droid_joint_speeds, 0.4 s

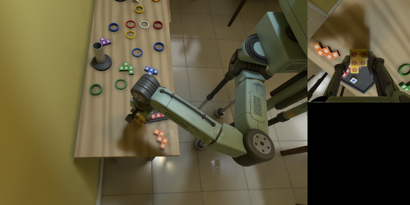R joints -75 99 81 112 -100 -94 97, 660 145 76, 1 1 -100, 71 -70 0, 47. Torso joints 606. Base. Camera 699 395 809, -12 -39 -91, -99 9 9

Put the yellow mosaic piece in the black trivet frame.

[-0.06, 0.14, -0.02, 0.62, -0.16, 0.19, -1.82, 0.70, -0.003, 0.000, 0.000, 0.000]
